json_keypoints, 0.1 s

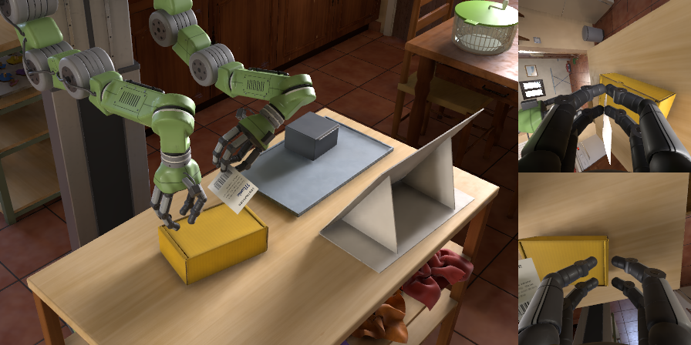R 618 -107 173, 0 0 -100, -1 -100 0, 20, tips 18 -18 146, 18 18 146, -18 18 146, -18 -18 147. L 512 71 179, -2 -83 -56, -1 56 -83, 0, tips 18 7 146, 18 -6 146, -18 -7 146, -18 6 146. Base. Camera 1579 -599 1068, -66 48 -59, 57 82 3
{"right": {"points": [617.4, -106.5, 292.6, 617.9, -86.9, 172.6, 617.4, -126.5, 172.7], "thumb": [18.4, -17.8, 146.3], "index": [18.4, 17.9, 146.3], "middle": [-18.4, 18.0, 146.4], "ring": [-18.4, -18.0, 146.7]}, "left": {"points": [514.2, 170.2, 245.9, 511.5, 76.3, 170.6, 511.8, 65.1, 187.2], "thumb": [18.2, 6.9, 146.0], "index": [18.4, -6.1, 146.3], "middle": [-18.4, -7.2, 146.0], "ring": [-18.4, 6.1, 145.8]}, "base": [0.0, 0.0, 0.000]}

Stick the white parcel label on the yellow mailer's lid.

{"right": {"points": [617.7, -106.9, 292.5, 618.1, -87.0, 172.5, 617.6, -126.9, 172.5], "thumb": [18.4, -17.9, 146.3], "index": [18.4, 17.3, 146.3], "middle": [-18.4, 17.9, 147.1], "ring": [-18.4, -18.3, 146.8]}, "left": {"points": [524.0, 125.4, 217.2, 520.6, 30.5, 143.1, 520.2, 19.6, 159.9], "thumb": [18.2, 4.9, 145.1], "index": [18.4, -2.5, 144.7], "middle": [-18.4, -3.0, 144.2], "ring": [-18.4, 2.7, 144.1]}, "base": [0.1, 0.0, 0.000]}
